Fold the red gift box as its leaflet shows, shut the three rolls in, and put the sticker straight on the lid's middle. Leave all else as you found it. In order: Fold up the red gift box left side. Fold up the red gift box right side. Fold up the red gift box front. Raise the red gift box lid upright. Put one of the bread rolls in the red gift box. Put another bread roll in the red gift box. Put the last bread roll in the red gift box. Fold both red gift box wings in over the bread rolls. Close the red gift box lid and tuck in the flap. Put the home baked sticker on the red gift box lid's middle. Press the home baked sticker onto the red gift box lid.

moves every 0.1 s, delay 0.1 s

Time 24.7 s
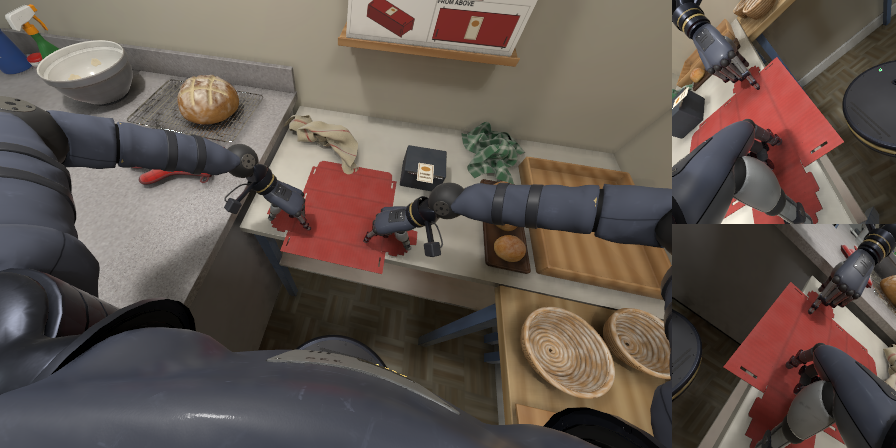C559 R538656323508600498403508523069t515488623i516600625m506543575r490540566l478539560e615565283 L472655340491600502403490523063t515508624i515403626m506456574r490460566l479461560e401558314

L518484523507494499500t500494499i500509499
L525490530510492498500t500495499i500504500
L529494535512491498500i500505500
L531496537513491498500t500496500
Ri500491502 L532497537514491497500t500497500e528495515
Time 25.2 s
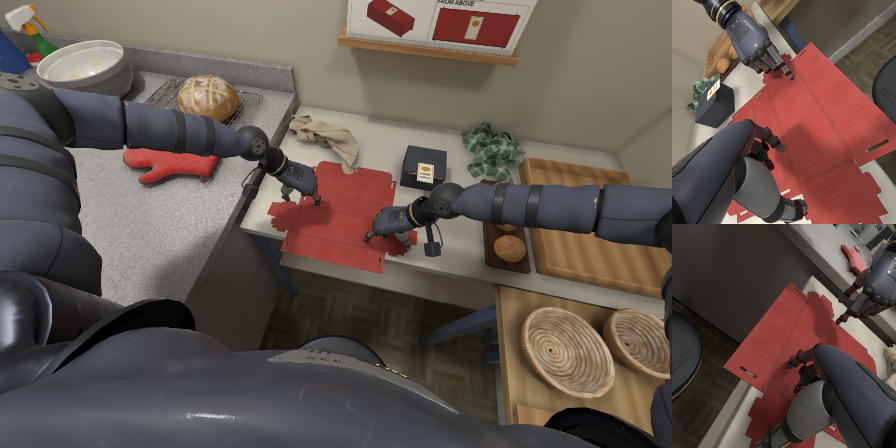C559 R538656323508600498403508523069t515488623i516600625m506543575r490540566l478539560e615565283 L482647354492598515401490511045t515495625i515414625m506456574r490460566l479461560e407553318

Re499501501 L532498537514491497500t500497500e527501514
Re498502501 L532497537514490497500t500501500i500501500e523511510
Re496497503 L533497537514490497500t500496500i500507500m500500499r500500499l500500499e518526507
L533499537514491497500t500498500i500501500m500501500r500500499e514542501
L531502537514491497500t500495500i500504500m500500499e515557496
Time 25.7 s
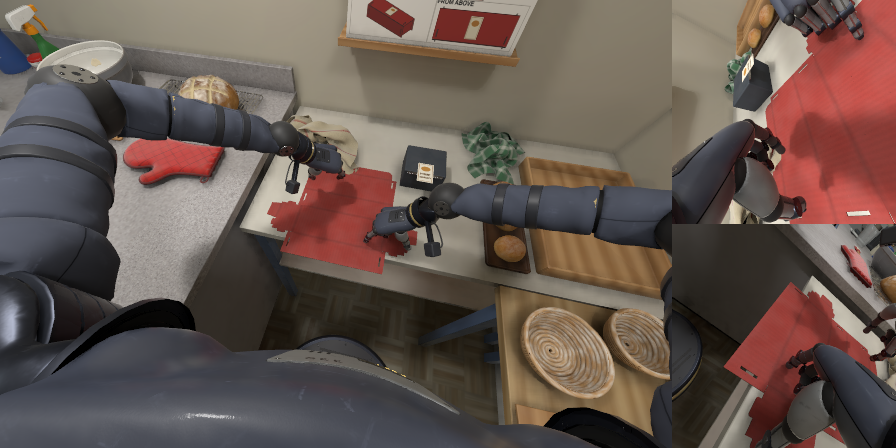C559 R538656323508600498403508523069t515488623i515600625m506543575r490540566l478539560e614565283 L500645374492592538400495492040t515492625i515418625m506456574r490460566l479461560e420557325

L528505536514490498500t500500499i500496500m500500501r500500501e519566490
L526511536515490500500r500500501e529566487
L523515534514490501500t500501500e536558486
L514512521509493501500e525536489
hold
